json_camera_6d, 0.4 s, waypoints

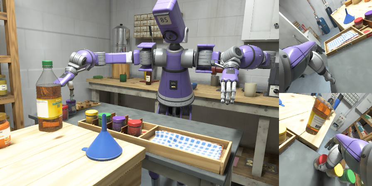R -374 34 988, -3 98 18, -54 14 -83, 69, tips 15 5 124, 21 89 125, 3 89 125, -13 89 122. L 360 27 842, -6 99 10, 39 -7 92, 96, tips 15 12 123, 21 -106 124, 4 -106 125, -12 -107 121. Base. Camera 333, 3 -98 -18
{"right": {"position": [-0.374, 0.034, 0.988], "rotation": [0.838, 0.121, -0.532, -0.545, 0.141, -0.827], "gripper": 0.069, "thumb": [0.015, 0.005, 0.124], "index": [0.021, 0.089, 0.125], "middle": [0.003, 0.089, 0.125], "ring": [-0.013, 0.089, 0.122]}, "left": {"position": [0.360, 0.027, 0.842], "rotation": [-0.921, -0.092, 0.378, 0.385, -0.071, 0.920], "gripper": 0.096, "thumb": [0.015, 0.012, 0.123], "index": [0.021, -0.106, 0.124], "middle": [0.004, -0.106, 0.125], "ring": [-0.012, -0.107, 0.121]}, "base": [0.000, 0.000, 0.000]}

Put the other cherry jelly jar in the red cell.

{"right": {"position": [-0.391, 0.062, 1.004], "rotation": [0.838, 0.121, -0.533, -0.546, 0.140, -0.826], "gripper": 0.069, "thumb": [0.015, 0.005, 0.124], "index": [0.021, 0.090, 0.125], "middle": [0.003, 0.090, 0.125], "ring": [-0.013, 0.089, 0.122]}, "left": {"position": [0.360, 0.028, 0.842], "rotation": [-0.921, -0.092, 0.378, 0.385, -0.071, 0.920], "gripper": 0.096, "thumb": [0.015, 0.012, 0.123], "index": [0.021, -0.106, 0.124], "middle": [0.004, -0.107, 0.125], "ring": [-0.012, -0.107, 0.121]}, "base": [0.000, 0.000, 0.000]}
